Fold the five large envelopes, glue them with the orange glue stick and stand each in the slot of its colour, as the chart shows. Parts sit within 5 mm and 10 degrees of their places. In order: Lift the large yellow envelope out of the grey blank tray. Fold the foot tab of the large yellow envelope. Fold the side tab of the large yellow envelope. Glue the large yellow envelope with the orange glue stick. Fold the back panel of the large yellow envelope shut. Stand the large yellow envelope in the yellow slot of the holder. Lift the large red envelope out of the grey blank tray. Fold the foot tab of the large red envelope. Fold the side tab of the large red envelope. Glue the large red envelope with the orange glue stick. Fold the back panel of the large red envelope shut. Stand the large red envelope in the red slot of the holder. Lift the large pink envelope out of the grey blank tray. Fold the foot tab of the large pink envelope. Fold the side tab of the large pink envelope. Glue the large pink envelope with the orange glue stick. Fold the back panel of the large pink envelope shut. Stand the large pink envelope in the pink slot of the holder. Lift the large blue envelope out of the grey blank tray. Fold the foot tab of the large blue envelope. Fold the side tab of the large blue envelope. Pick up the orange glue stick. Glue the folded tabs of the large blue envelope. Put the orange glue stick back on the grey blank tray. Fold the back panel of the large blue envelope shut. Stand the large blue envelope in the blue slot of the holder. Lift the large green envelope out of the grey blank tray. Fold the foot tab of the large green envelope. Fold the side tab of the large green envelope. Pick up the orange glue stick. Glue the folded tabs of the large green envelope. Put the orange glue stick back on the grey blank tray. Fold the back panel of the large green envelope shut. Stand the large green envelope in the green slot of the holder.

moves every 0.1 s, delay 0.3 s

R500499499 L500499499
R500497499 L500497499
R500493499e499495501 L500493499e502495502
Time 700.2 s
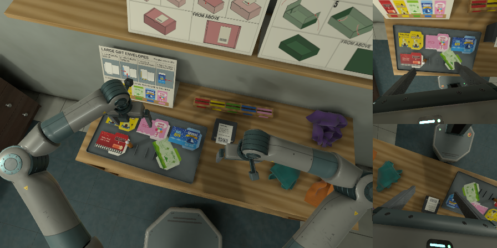C569 R552715292500600500400500506128e630661263 L446714332500600500600500494128e380659279

R500486499e499488501 L500486499e502488502
R500479498e499481501 L500478498e502480502
R500472498e499476501 L500471498e502475501
R500468498e499473501 L500468498e502473501
R500468499e499472501 L500468499e503472502
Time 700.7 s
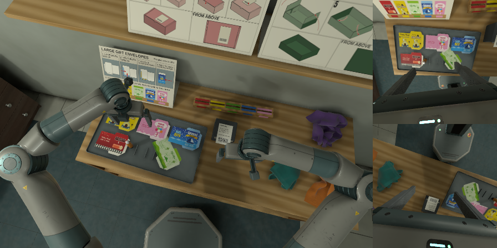C569 R552714293500600500400500506128e630660263 L446712332500600500600500494128e380657279

R500470499e499473501 L500470499e502473502
R500471499e499473501 L500471499e502473502
R500472499e499474501 L500471499e502473502
R500471499e499474501 L500471499e502473502
